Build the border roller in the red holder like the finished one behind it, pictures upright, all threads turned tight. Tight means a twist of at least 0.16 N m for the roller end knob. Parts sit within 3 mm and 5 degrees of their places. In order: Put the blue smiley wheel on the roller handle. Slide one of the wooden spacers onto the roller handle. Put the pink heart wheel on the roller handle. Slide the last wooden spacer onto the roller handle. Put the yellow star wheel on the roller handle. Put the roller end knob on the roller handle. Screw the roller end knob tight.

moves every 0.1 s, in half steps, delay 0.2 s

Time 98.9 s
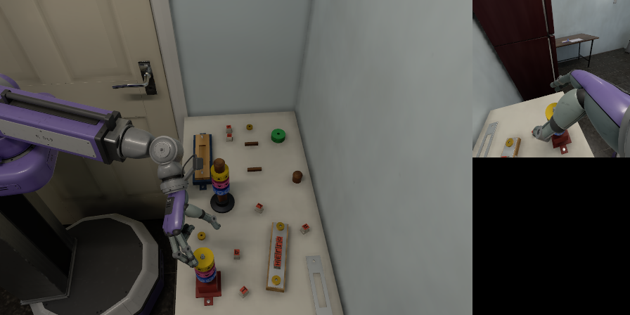C551 R482687343563571468457497410083t515498622i523596621m507596623r492531578l482532570e436654391

R573482588499470524500t500511500i500492501m500489500
R575486587499468524500t500509500i500490501m500490500
R575488587499468524500t500507500i500495500m500495500
R573494588498468523500t500505500i500496500m500497500
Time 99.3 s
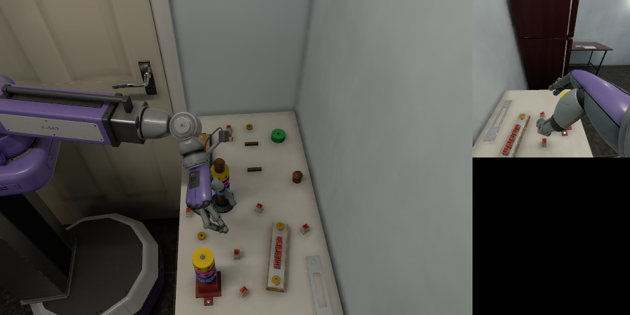C551 R499684363554582480480490403056t515512622i523584623m507581623r492531578l482532570e448648402

R573498588500470522500t500502500i500497500
R573508588501470523500t500499500i500496500
R575518587499468524500t500501500
R573530584499468524500t500502499i500499500m500497499
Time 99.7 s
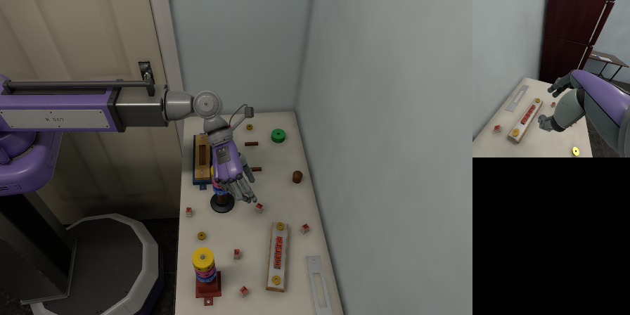C551 R511684379544589488499487401051t515515622i523581623m507579623r492531578l482532570e461645413

R571538580501470523500t500499500m500499500
R567550578501470523500t500500499i500499500m500499500
R564556575500470522500t500506499i500496500m500497500r500500498l501500499
R559566571500472522500t500499500i500501500m500501500r499500500l500500501
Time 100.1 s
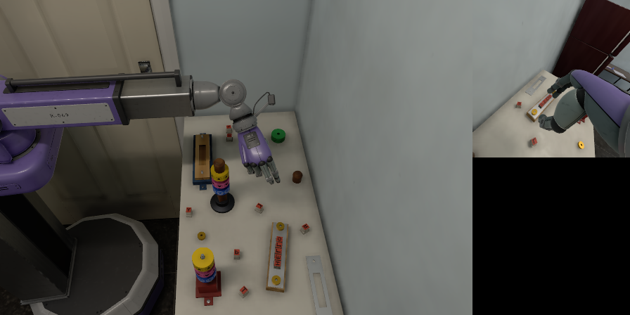C551 R525692396529595496522489403049t515515622i523580623m507578623r492531578l482532570e476648423

R557572568500472522500t500504500i500498500m500499500r500500499l501500500
R555578564499474520500t500498501i500501500m500502500r499500500l500500501
R553582561501474519500
R548582557501476519500m500502500
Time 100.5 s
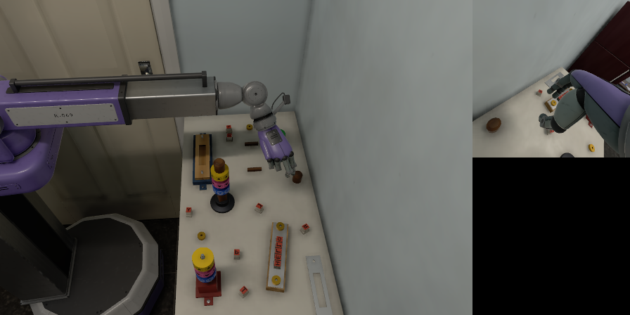C551 R538709412513599499544493410046t515518622i523578623m507578623r491531578l482532570e489658432

R546578554501476519500
R536564543500482514500r501500500
R526544531501486509500
R511524517501492504500
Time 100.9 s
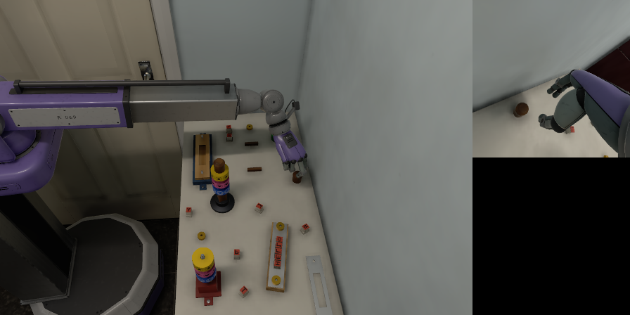C551 R546723422502600500556498417048t515517622i523579623m507579623r491531578l481532570e501670439

R504510507
hold
R499498498
hold
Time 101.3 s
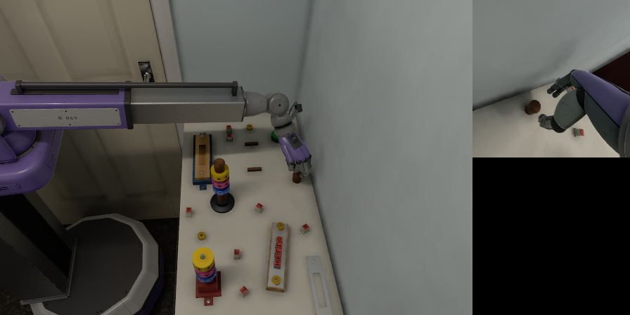C551 R548726424500600500559500419048t515516622i523579623m507579623r492531578l482532571e503673441

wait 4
R498496497
hold
hold
hold
R501512502
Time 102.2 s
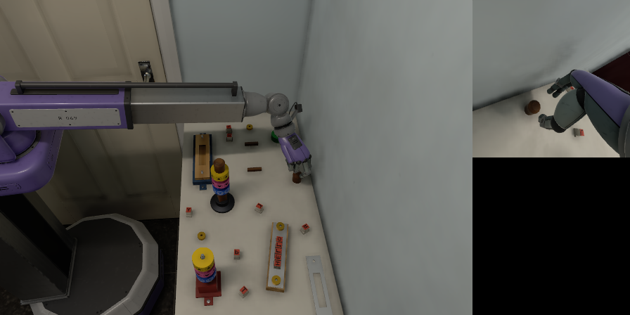C551 R547726424500600500559500419048t515516622i523579623m507579623r492531578l482532571e503672440

R502530503
R506548506
R507556507
R506548506
R503532505
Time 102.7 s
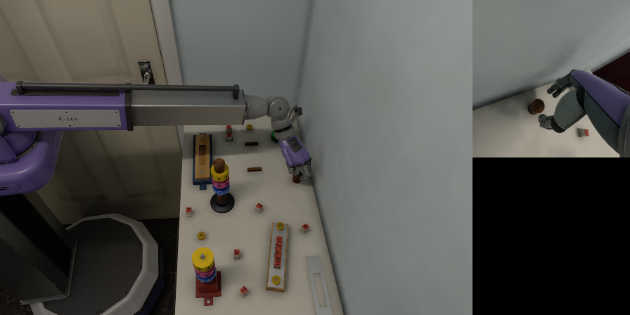C551 R549735425500600500559500419048t515516622i523579623m507579623r492531578l482532571e505680442

R501516502
R500506500
R499502498
hold
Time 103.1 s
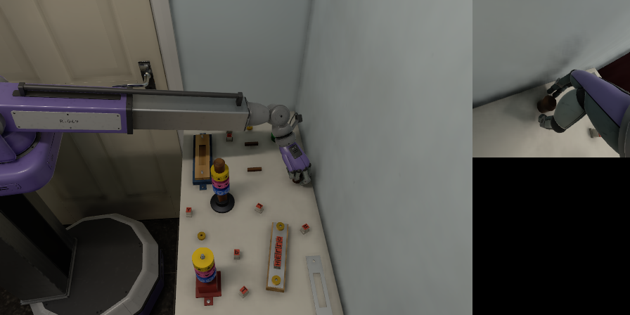C551 R550740426500600500559500419048t515516622i523579623m507579623r492531578l482532571e506684442

hold
hold
Rt500503500i500497500m500496500
Rt500506500i500494500m500493500
Rt500509500i500491500m500490500
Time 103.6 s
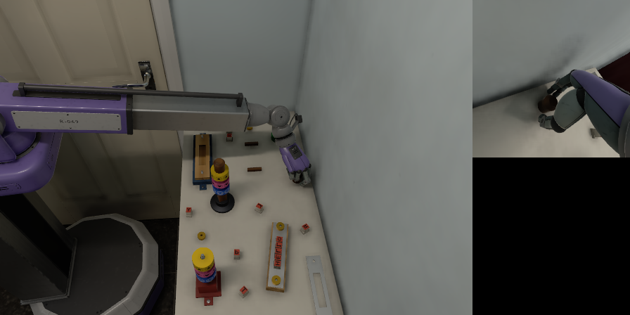C551 R550740426500600500559500419047t515517622i523578623m507578623r492531578l482532571e506684442

Rt500511500i500490500m500490500
Rt500511500m500493500
Rt500504500i500493500m500495500
Rt500504498i500496499m500497499r500500499
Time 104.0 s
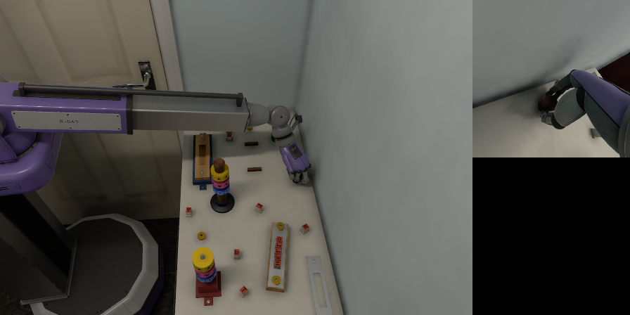C551 R550740426500600500559500419027t515526623i524568623m507568623r492531578l482532571e506684442

Rt501512495i499492498m499493497r500499496l501500497
Rt502521492i498490497m499490496l502499496
Rt503523492i498489497r500499496
R495484496i499488497m500490496r500499496l502499496
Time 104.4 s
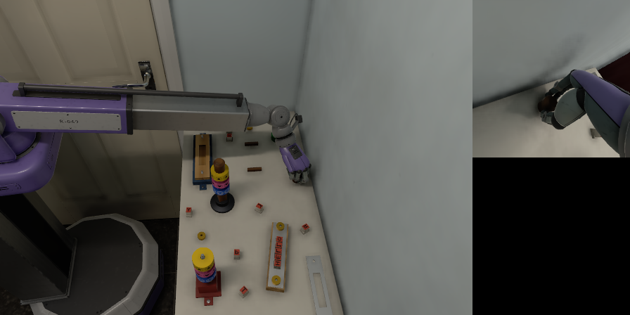C551 R550740426500600500559500419025t515527622i523567623m506567623r492531575l483532567e506685442

R493462493500496500500m500489496r500499496l501499496
R479442476500488500500r500499496l501499496
R458436448500476500500r500499496l501499496
R438438426500464500500r500499496l501500497
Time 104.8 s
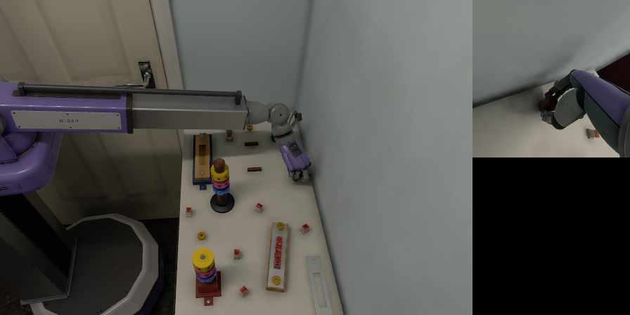C551 R547732423500600500563500422025t515527622i524566623m506566623r492529571l483530562e503679440

R433442417500458500500r500499496l501500497
R431446414500458500500r500499496
R431446414500458500500
R431444414500458500500r500500496l500501499
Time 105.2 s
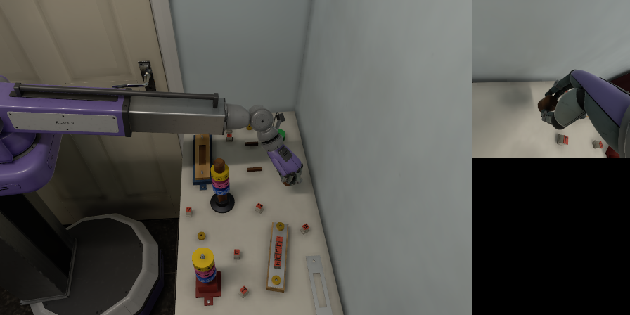C551 R534721407500600500582500443025t515527622i524566623m506566623r492528567l484530559e486669421

R429444415500458500500
R429444415500458500500
R431446414500458500500
R431446414500458500500
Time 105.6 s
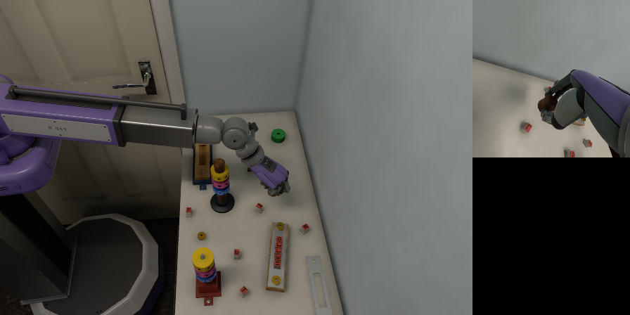C551 R522712392500600500594500465025t515527622i524566623m506566623r493528565l483531557e469659401

R431446414500456500500
R429446415501456502500
R432446416501458502500
R431446414498458501500
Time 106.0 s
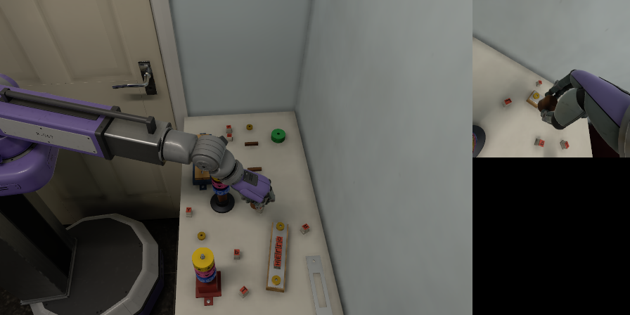C551 R508701375500600500600500494025t515527622i525566623m506566623r493528565l483531557e456651380

R431446414498456501500
R431446414500456500500
R432448416501458502500
R432448416499458503500
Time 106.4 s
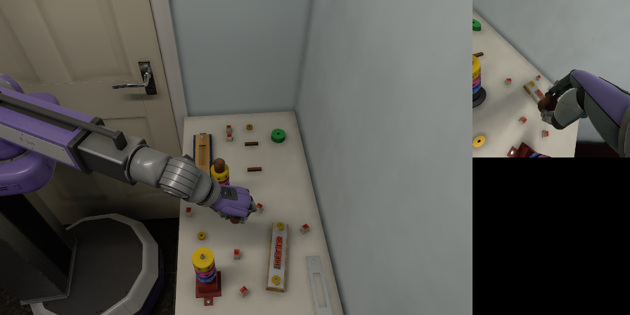C551 R495690358501600500597499524025t515527622i525566623m506566623r493528565l483531557e446642359

R433448417499458503500
R441460429499464503500
R458482448501472502500
R476500471501482502500
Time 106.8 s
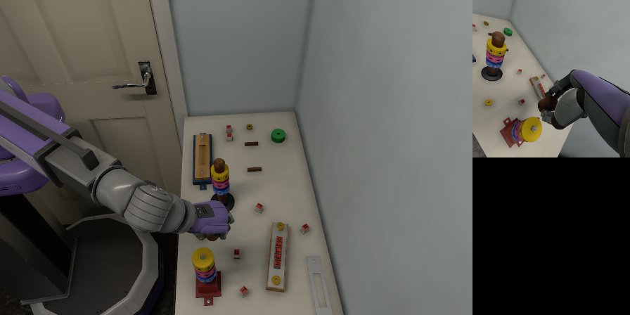C551 R482681341501600500587499549025t515527622i525566623m506566623r493528565l483531557e439634340

R487504484t503522492i497488497r499501498l500501500
hold
hold
hold
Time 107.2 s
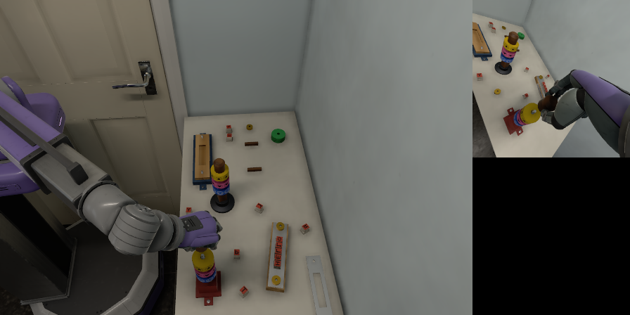C551 R479681337500600501583499556025t515527622i523566623m506566623r492529564l483532556e438634334

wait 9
R498500501
R499500503
hold
hold
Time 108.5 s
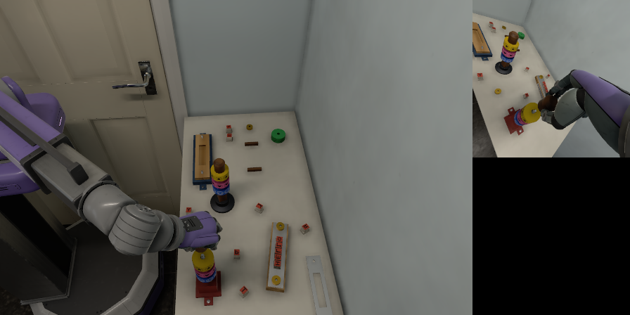C551 R479681337500600501583500556025t516527622i523567623m506566623r492529564l483532556e438634334

hold
R497520499t502521493l501499501
R494538499
R493546500
R493542500
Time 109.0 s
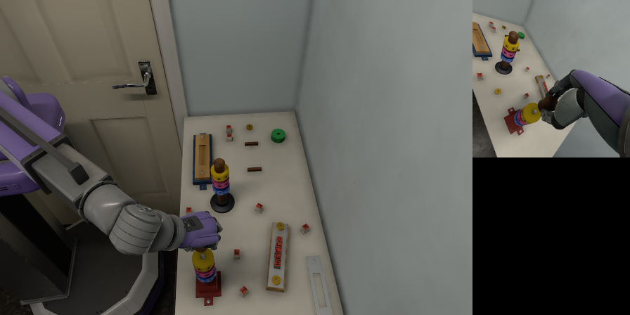C551 R478685337500600501583500556025t515527622i523566623m506566623r492529564l483531557e438637334

R496526501
hold
R500500500
hold
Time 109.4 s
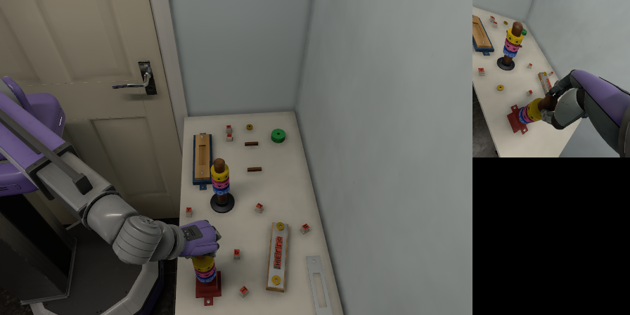C551 R478691337500600501583500556025t515527622i523566623m506566623r492529564l483531557e437642334

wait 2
R500500500
R501502502
R503504501
R503504501
R500504500
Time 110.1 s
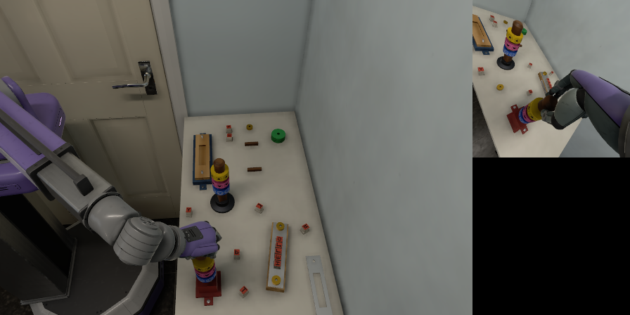C551 R478691337500600501583500556025t515527622i523566623m506566623r492529564l483531557e438642334

R498504501
R498504501
R498504501
R498504501
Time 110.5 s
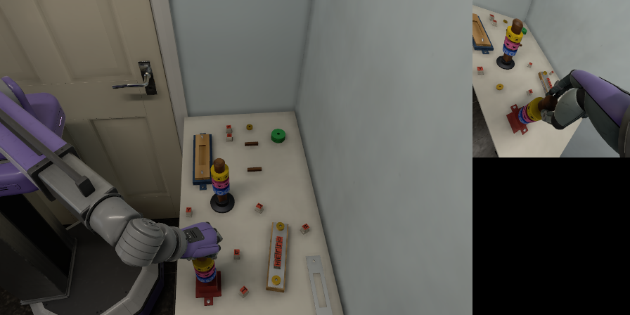C551 R478692337500600501583500556025t515527622i523566623m506566623r492529564l483531557e438643334

R498506501
hold
R498502501
R498500501
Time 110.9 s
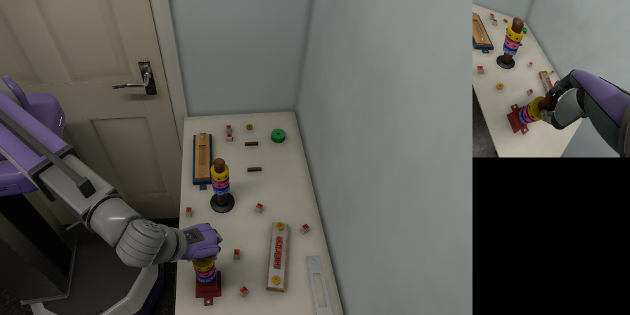C551 R478694337500600501583500556025t515527622i523566623m506566623r492529564l483531557e438644334

hold
Rt501521493
hold
R500500500498506501500
R500500500498532501500
R500500500500562500500
R498500501500588500500
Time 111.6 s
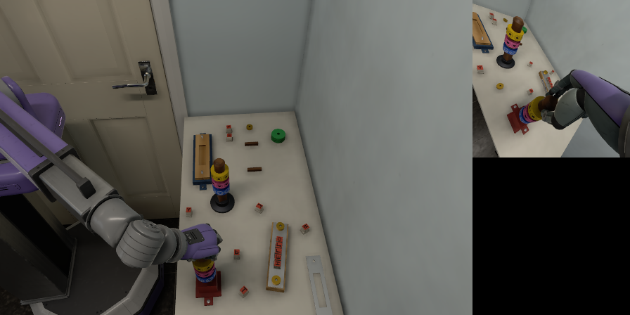C551 R478694337499600500587500549025t514527622i523566623m506566623r492529564l483531557e437644336

R498500501500604500500
R498500501497614499500
R498500501497616499500
R498500501497616499500
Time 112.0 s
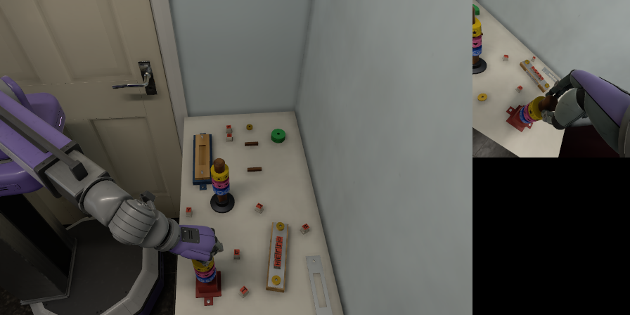C551 R478694337499600501600501494025t514527622i523566623m506566623r492529564l483531557e430644352

R500500500497616499500
R500500500497616499500
R500500500497616499500
R500498500498616501500t504521493
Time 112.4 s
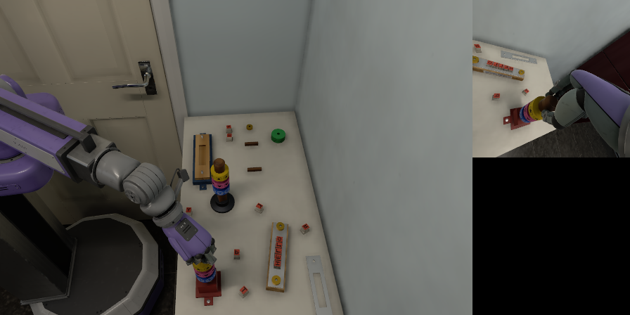C551 R478694337500600501566501425025t514527622i523566623m506566623r492529564l483531557e436645368

R500498500498616501500
R500500500498618501500
R500500500499618503500
R500500500499616503500
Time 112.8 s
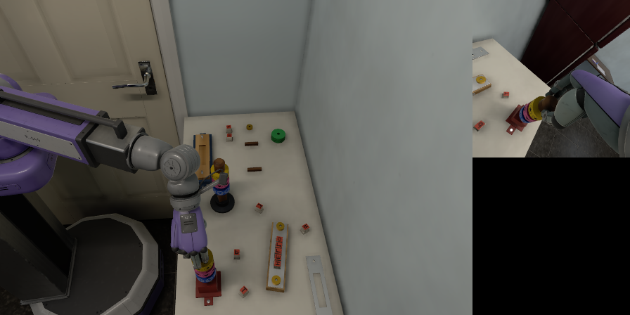C551 R478694337501600501493501400025t514527622i523566623m506566623r492529564l483531557e455645373

R500498500499612503500
R498498501501596502500
R498498501501570502500
R497498499501538502500
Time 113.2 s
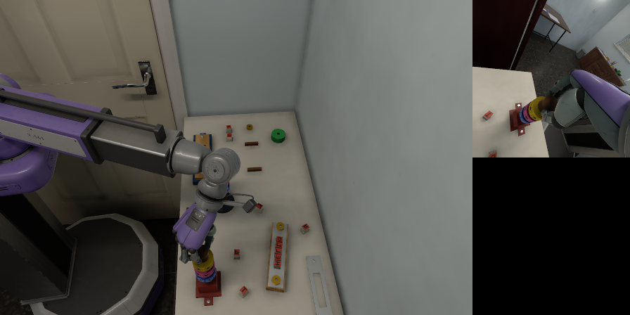C551 R478694337501600499420500439025t514527622i523566623m506566623r492529564l483531557e474644366

R500498500501516502500
hold
R498498501501500502500
hold
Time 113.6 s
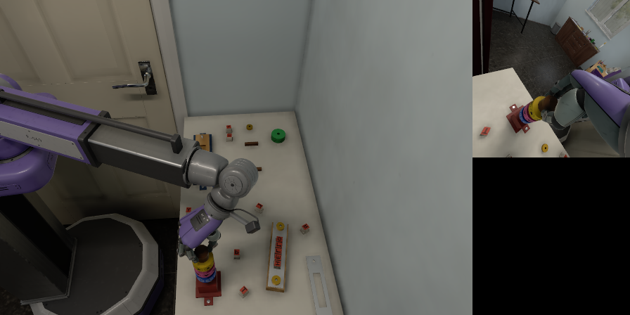C551 R478694337500600500411500454025t514527622i523566623m506566623r492529564l483531557e477644362

R498498501500496500500t502511497i499494499m500494498r500500499
R500498500500492500500t499500500i500499500m500501500r500500499l501500500
R500498500500474500500t500499500i500501500r499500500l500500499
R498498501500446500500m500501500r499500500l499500500
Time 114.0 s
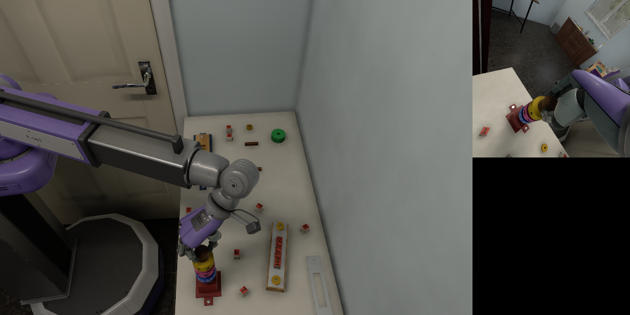C551 R478694337500600500412500452027t515526622i523567623m506567623r492529564l483531557e477644363

R498498501500416500500t500500499i500501500r500501500l500500501
R498498501499394498500t500499500m500501500r501500500l501500501
R498498501499384498500t500495500i500504500m500505500l501500501
R498498501499380498500i500506500m500506500r500500503l501500505
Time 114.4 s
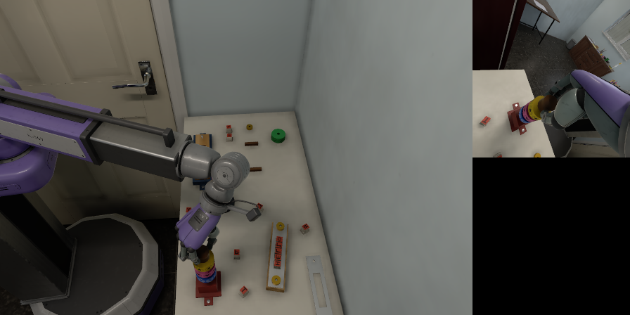C551 R478694337500600500447500415030t515524622i523569623m506569623r492529565l482531557e466644371

R497498499499378498500t500497500i500505500l500501509
R497498499501376497500i500502500m500502500r499501509l500500507
R498498501501378497500r499501507
R497496499501380497500r499501507l500500505
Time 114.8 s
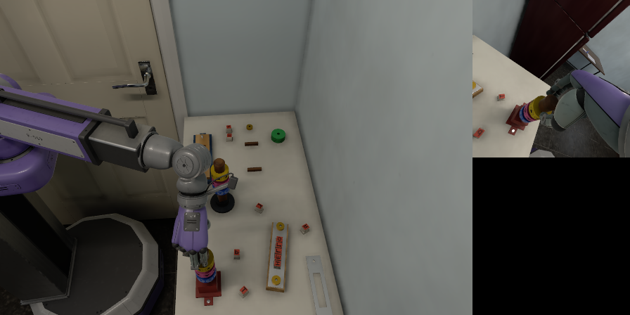C551 R478694337499600501517501402039t515520622i523574623m506574623r492529569l482531562e444645372

R499496498501378497500t500501500r500501503
R499496498499378496500r500501503
R499496498499378496500l500501502
R499496498501378497500l500501502
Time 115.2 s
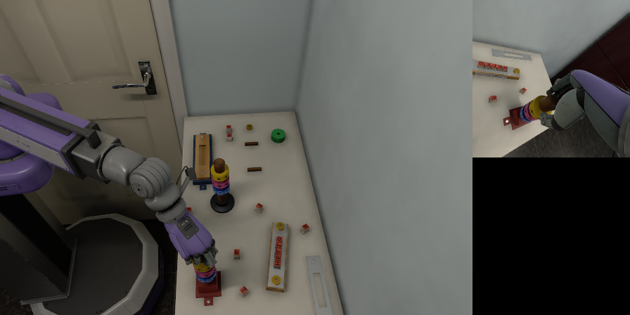C551 R478694337498600500584502446039t515521622i523574623m506574623r491531576l482531567e431644360

R501496497503378498500l500502503
R502496499503378498500l500501502
R502496499503390498500
R500498500502412499500
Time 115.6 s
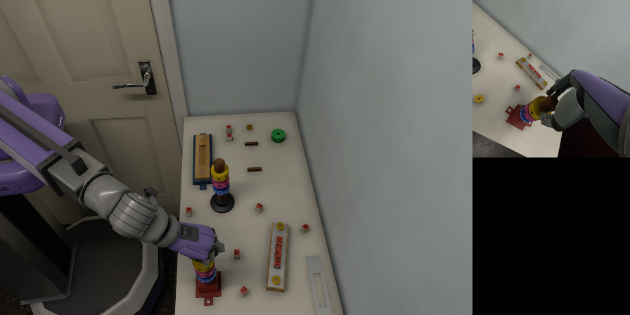C551 R478694337499600499593501537038t515521622i523574623m506574623r491531578l482532570e434644340

R499498498503444501500
R497498499503472501500
hold
R498498501
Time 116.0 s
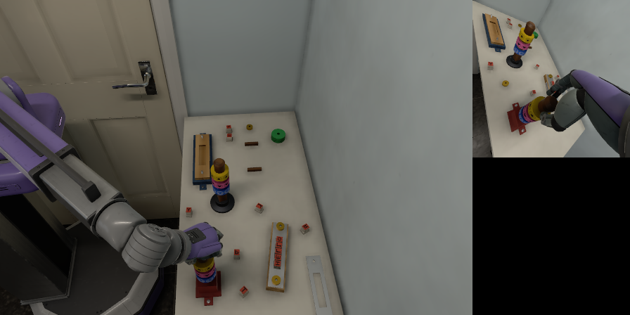C551 R478694337500600500569500572038t515521622i523574623m506574623r491531578l482532570e442644331

hold
Rt500502500i500496500m500498500
R500498500500504500500t500505500i500493500m500494500
R500500500500506500500t500508500i500493500m500491500
R498500501500508500500t500509500i500493500m500495500
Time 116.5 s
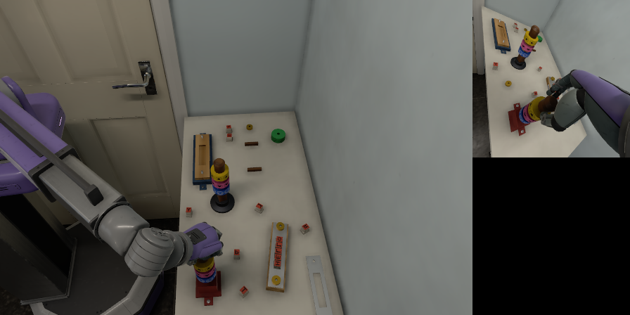C551 R478694337500600500569500572034t515523622i523571623m506572623r491531578l482532570e442644330

R498500501500508500500t500499500i500494500m500497500
R498498501500508500500t501507498i500495499m500496498r500500498l501500500
R500500500500514500500t502516495i499492498m499492497r500499496l501499497
R500500500500538500500t503523492i498490497m499490496l502499496
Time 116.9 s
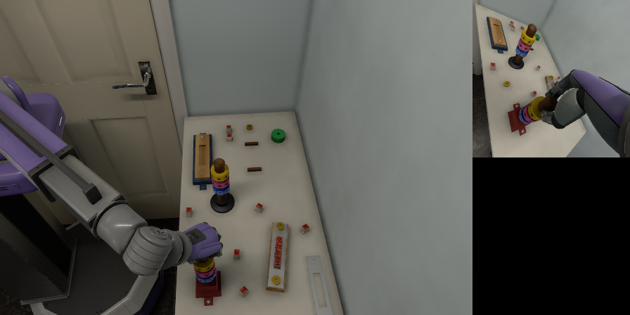C551 R478694337500600500573500569028t514524622i524566623m507567623r491531578l482532570e441644331

R498500501500566500500r500499496l502499496
R498498501500594500500t504522492i498488497m500489496r500499496l502500496
R498498501500610500500r500499496l501499496
R498498501497618499500r500499496l501499496
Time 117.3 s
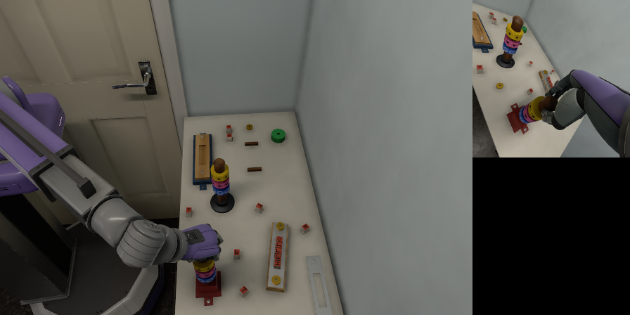C551 R478694337499600500591500542025t514527622i523566623m506567623r492530574l483531566e434644340

R499498503497622499500r500499496l501499496
R499498503497620499500t503521493r500499496
R501498502499620498500r500499496
R500498500497620499500r500499496l500501499
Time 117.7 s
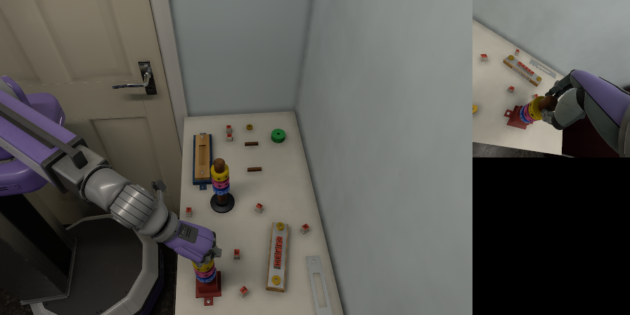C551 R478694337499600501593501464025t514527622i524566623m506567623r492529570l484530560e431644359

R500498500497620499500
R500498500498622501500
R500498500498622501500r500500497l500501499
R500498500497622502500
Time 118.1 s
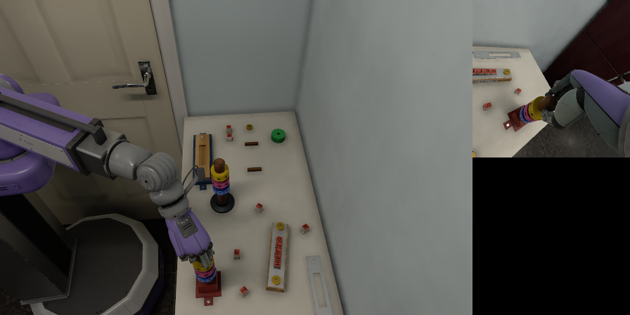C551 R478694337501600501527501404025t514527622i524566623m506567623r492528567l483530558e443644372

R500498500499622503500
R500498500499622503500
R500498500499616503500t504521492r500501498
R500498500499598503500
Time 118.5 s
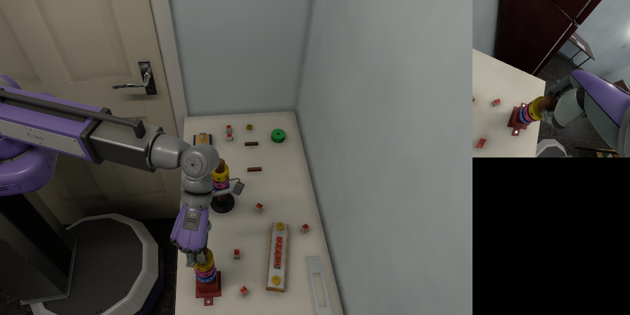C551 R478694337501600500448501415025t514527622i524566623m506567623r492528565l483531557e465644371

R498498501502574503500
R498498501502542503500
hold
hold
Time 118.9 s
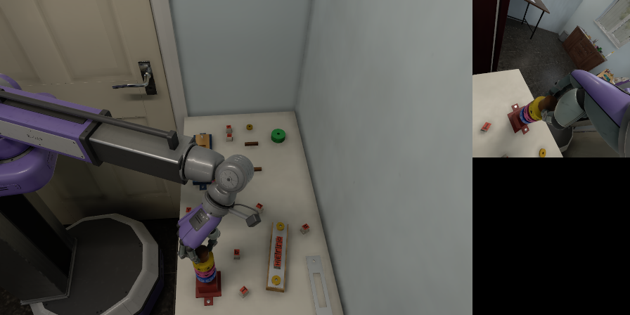C551 R478694337500600499413500451025t515527622i524566623m506567623r492529564l483531557e477644363

hold
R498498501500494500500t502511497i499494499m500494498
R498498501500484500500t499500500i500499500m500501500r500499500
R498498501502460499500t500499500i500501500r500499500
